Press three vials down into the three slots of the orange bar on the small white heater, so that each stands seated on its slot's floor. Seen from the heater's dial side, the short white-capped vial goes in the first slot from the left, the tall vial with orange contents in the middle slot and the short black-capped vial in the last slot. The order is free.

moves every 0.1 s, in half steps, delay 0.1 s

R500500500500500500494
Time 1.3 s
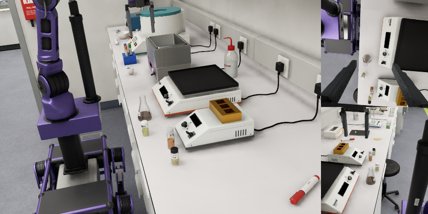C526 R476571571500600500598500520080e391526563

R499506494500498500500
R497516483498496499500
R498516482
Re496500492
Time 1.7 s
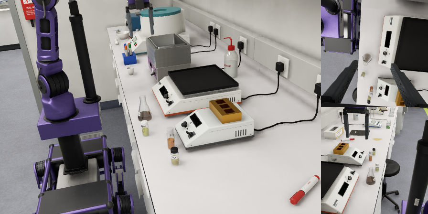C526 R476573568500600499598500522074e390526563

R499502497
Re500502486
Re501502481
Re503502478
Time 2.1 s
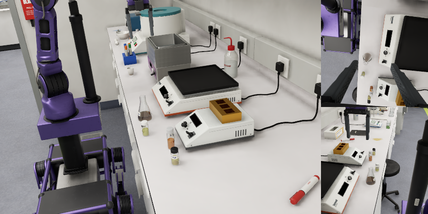C526 R476574568500600499598500522074e390526560

R501502498500498500494e502502480
R497522476496494499500e488498496
R492546448492488497500e474494521
R491540457494488498500e476496520
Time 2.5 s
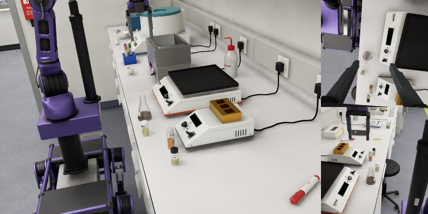C526 R475579563501600496597500526068e388525560

R496518481e491500499
Re500502478
R500500500e502504470
R500502500500500500494e503506463
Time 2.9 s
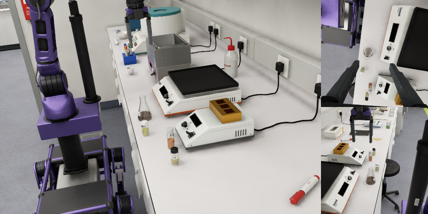C526 R475581560501600495596500529068e387526557

R497522476496492499500e491502474
R493552444491482496491e475500483
R488572426487476494500e467502470
R489576422486472493494e470508452
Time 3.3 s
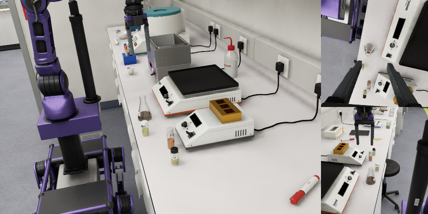C526 R473591550505599490592500539057e383526551

R491576421484472491500e470510445
R492576424484472491494e473512447
R492578424486472493500
R492578424487472491500
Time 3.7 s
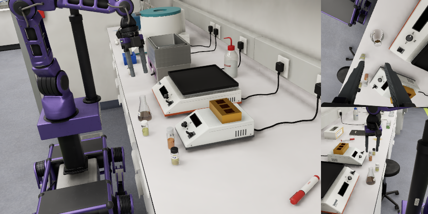C526 R472607534514597481582500558045e377529539

R494580425488474489500
R492580427490478490500
R496576436492484494500
R499568446495490497500e508514471
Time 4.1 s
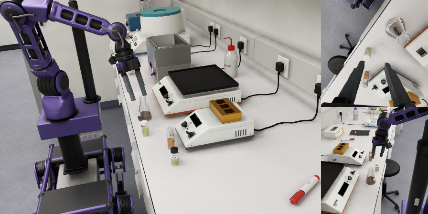C526 R470624518523595477571500571045e374532532

R502552462497494498500e513512475
R502534477
R501518491
hold
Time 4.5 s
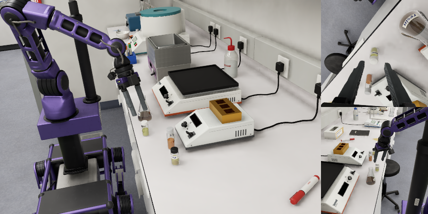C526 R471633512525594476569500573045e376534528

R500500500
hold
hold
R505508496
R508522491
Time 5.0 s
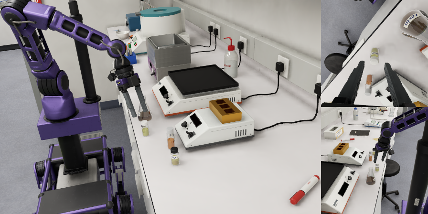C526 R471633512525594476569500572045e377534528

R512538486500502500500
R513550485
R512546489
R507530493
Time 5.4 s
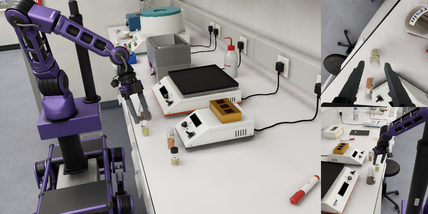C526 R473641509524594476570500572045e384536523

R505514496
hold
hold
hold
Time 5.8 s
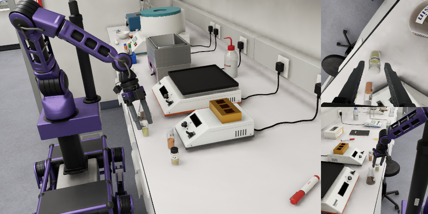C526 R474644509525594476570500572045e385537522

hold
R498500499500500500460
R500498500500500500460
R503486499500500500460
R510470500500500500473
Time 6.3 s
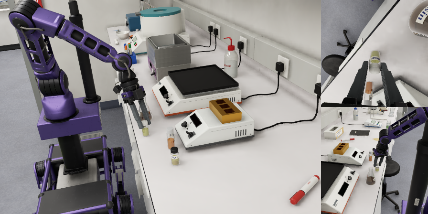C526 R474643509525594476570500572025e385537523

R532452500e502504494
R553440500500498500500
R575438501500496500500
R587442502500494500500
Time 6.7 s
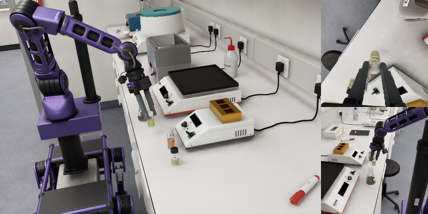C526 R485631509525594477569500573026e388539521

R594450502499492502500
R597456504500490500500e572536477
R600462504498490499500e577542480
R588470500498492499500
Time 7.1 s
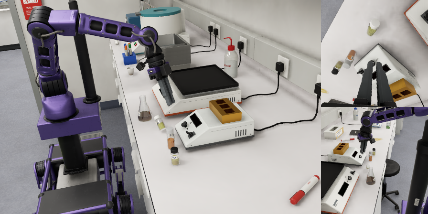C526 R506621509526594479564500577000e403546516

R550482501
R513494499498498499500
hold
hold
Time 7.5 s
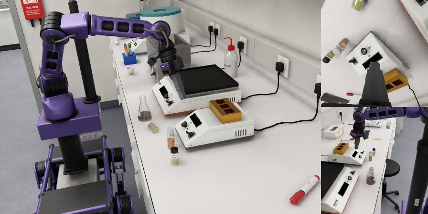C526 R512619509527594479562500579000e409549516

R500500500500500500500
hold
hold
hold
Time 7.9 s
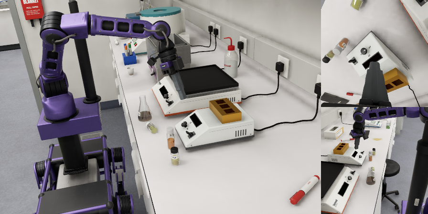C526 R512618509527594479562500579000e409549516

hold
R497502501500500500540
R488506504502504501540
R476512510503512502540
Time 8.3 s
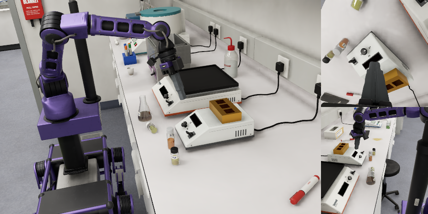C526 R511619510526594479563500578014e408548516

R459520518505522503532
R446526521505528506500
R444528522507532507500
R446528521510534507500
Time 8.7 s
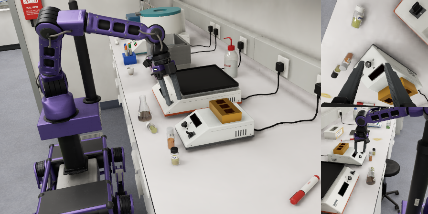C526 R501624514518596478577500564046e404544520

R446526521510534507500e487490508
R449526521510534507500
R449530521510534507500
R446532521511534505500
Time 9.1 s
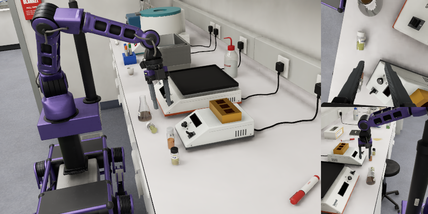C526 R489631518509598482591500542046e401541522

R446536521509530504500
R449538521508524503500
R464532514506514502500
R481522506
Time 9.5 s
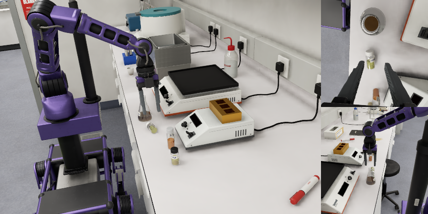C526 R479638522504599486597500526046e398539525

R493512503
R497504501
hold
hold
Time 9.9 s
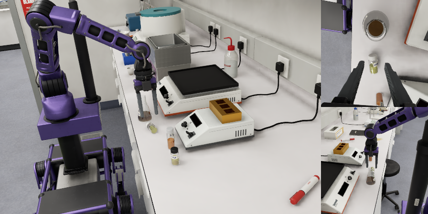C526 R478640523504599487597500526046e397539525

R498510499500496500500
R498520496500492500500e503510485
R499534494500484500500e504516476
R497542493500480500500e507518476
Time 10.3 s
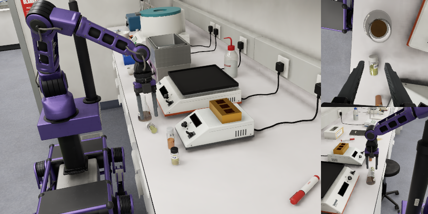C526 R478644522505599487595500532046e398541522

R499542494500486500500e511516481
R501534496e514512487
R501524496e511508491
R499514497e506506495
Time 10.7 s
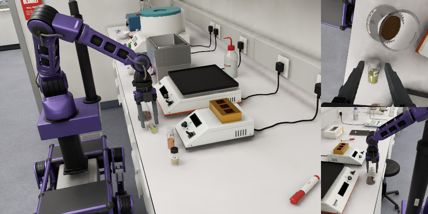C526 R478652521505599487593500538046e400543519

R500506500
hold
hold
R500500500499498502460
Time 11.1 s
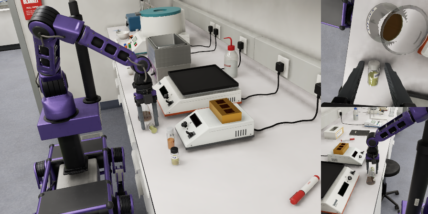C526 R478652521505599487593500538046e401544518

R500498500499500502460
R500492500503502502463
R500484500508504503500
R500482500518508505500
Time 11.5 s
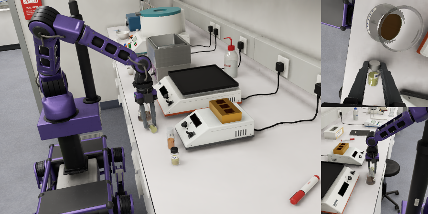C526 R478650521504599490593501537026e400544518

R498482503526514508500
R499484502532516510500
R499486502532516510500
R499488502532516510500e496538456
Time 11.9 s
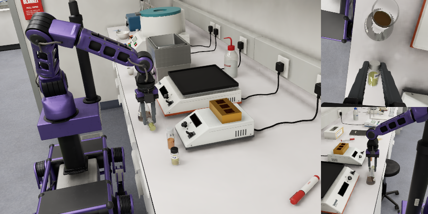C526 R478647521497599511596500526026e399550510

R501488503533516508500
R501488503534516507500
R499488502533516506500
R499488502533516506500
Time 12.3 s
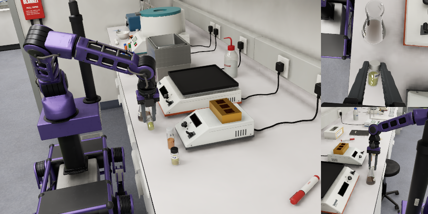C526 R477644522495593536599500514026e398558502

R501490503534516504500
R502490501535516502500e485544463
R502488501533516501500e483544464
R500488500533516501500e481542467
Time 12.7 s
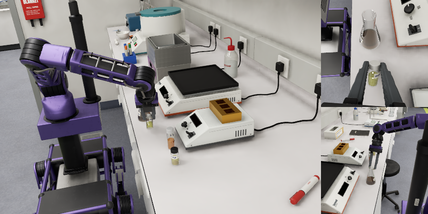C526 R478641522499581558600500503026e395566494

R499488502533516501500e480542469
R500488500534516500500
R503488499534516497500
R501488498534516497500
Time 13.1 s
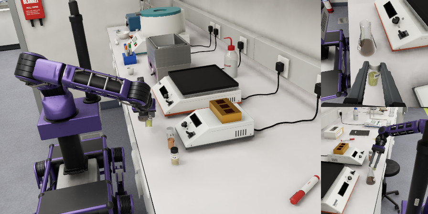C526 R478638522507564577600500491026e390575488

R501488498534516497500
R502490494533516494500
R501494491532516493500
R500500490532516493500
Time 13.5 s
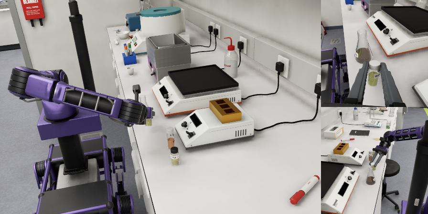C526 R478636520521540589597500478026e384585483

R500506490532516493500e464566478
R501510491533516491500
R502512494531516490500
R501516496522512493500
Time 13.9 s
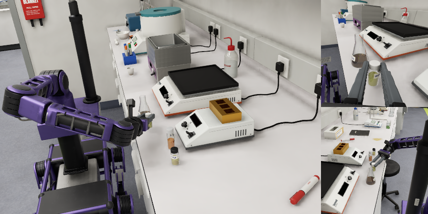C526 R478637518532519593595500467026e377600479

R499518497509506497500
R500512500503502499500
hold
hold
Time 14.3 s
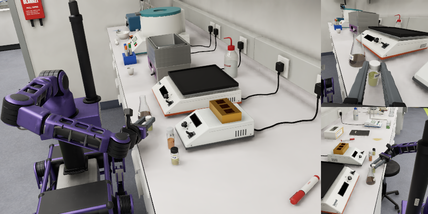C526 R478640518535514593594500465026e376603478

hold
R500502500
R500508500
R500510500
R500500500
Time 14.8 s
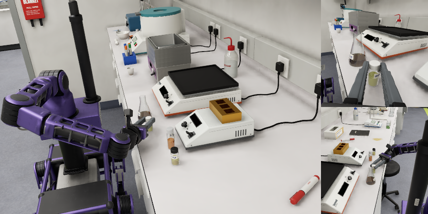C526 R478640518535514593594500465026e376604478

hold
hold
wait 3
R500500500500500500527
hold
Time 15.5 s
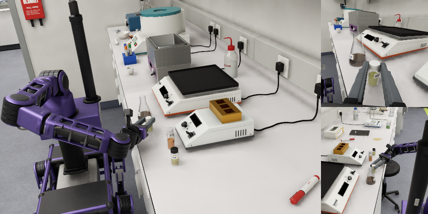C526 R478640518535514593594500465026e376603478

R501500498
hold
R500500500
R498500499491496503500
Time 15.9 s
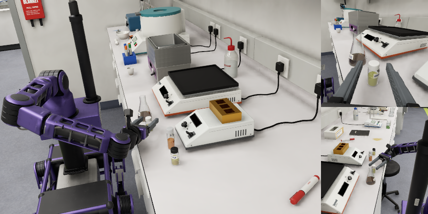C526 R478640518535514593594500465053e376604478

R498502499475490507500
R498502499469486510500
R498502499467486509500
R498504499467486509500
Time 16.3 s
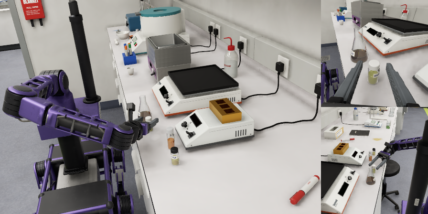C526 R478641518527532591596500472053e381592481

R498504499467486509500
R497502498468488507500
R497500498467488506500e521450522
R498502499465486505500
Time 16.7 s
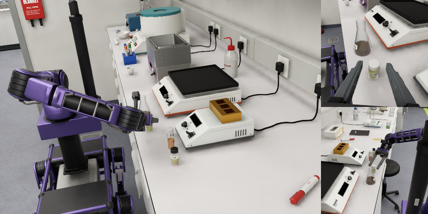C526 R477641518516554582598500481053e387580485

R498502499465486505500
R497502498466486503500
R499502497466486503500
R499502497466488503500
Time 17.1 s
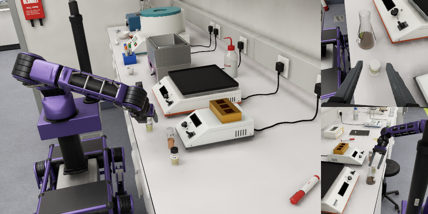C526 R477642517506574567600499492053e392569492

R499502497467488502500
R499502497467486499500e513460531
R499500497466486500500
R498500499466486500500
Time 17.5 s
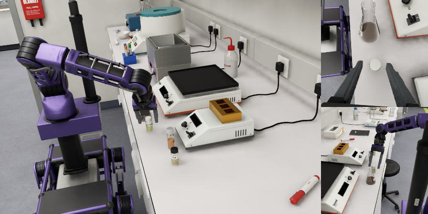C526 R477643517500589547600499501053e395560499

R499502497467488499500
R499500497466488496500
R499500497466486496500
R499500497466486496500e503464541
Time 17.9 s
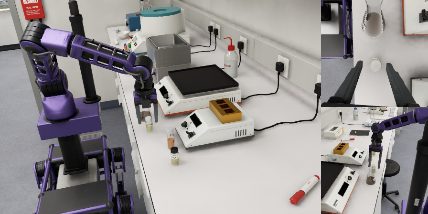C526 R477643516498598519599500512053e397550508

R499500497467486494500
R498500499467486492500
R500500500467488492500
R501498498467488492500
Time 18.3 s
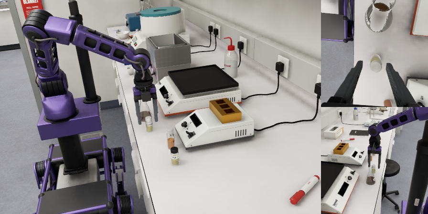C526 R476644516501600498598499521053e397542519

R502498497467486492500
R499498497467488492500
R501500498470488491500
R500500500480492494500
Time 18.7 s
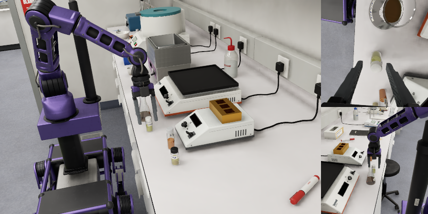C526 R477644516509596474595500530053e397536530

R500500500492496497500
hold
hold
R502500504499500502493
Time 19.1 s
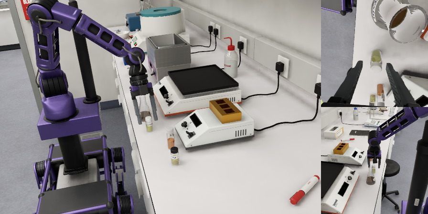C526 R477644516512594468594500533053e397535532

R504500508499500502460
R504500505500500500460
R502500501500500500469
hold
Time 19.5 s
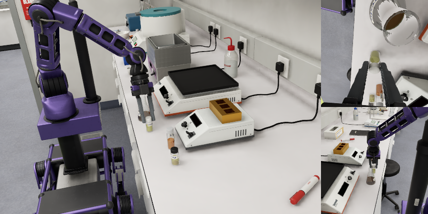C526 R477644516511594468594500533026e398535532

R502498501
R502486501e495500497
R508470498
R528452495500498500500
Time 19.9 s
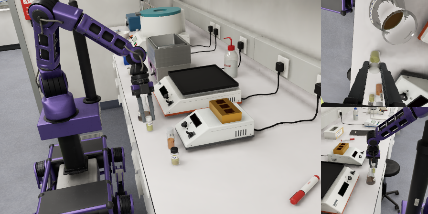C526 R478642517511594468594500533025e397535532

R551436494500494500500
R569434492500486500500
R582438491500478500500
R590446489500470500500e540532464
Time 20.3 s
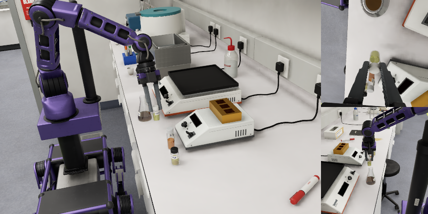C526 R490628515513594469591500540025e401537529

R593452489500468500500e545538463
R597456487498466499500e554542467
R599460491498464499500e560546473
R599466491498464499500
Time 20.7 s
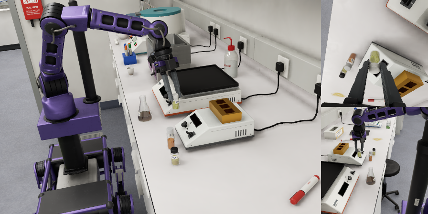C526 R510618513520594473579501561025e413547522

R602470490498466499500
R603476491498470499500
R602484493498474499500
R592496493498482499500
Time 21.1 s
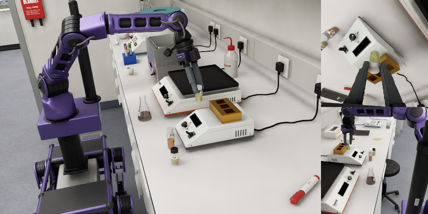C526 R532611511526594479562500579025e431560523

R576504496498490499500
R552512499
R528514502
R510506500
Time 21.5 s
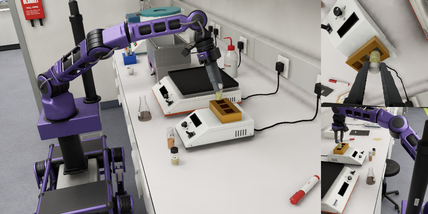C526 R546613510527594481556500583025e443570529

R504502501
hold
hold
hold
R498502499
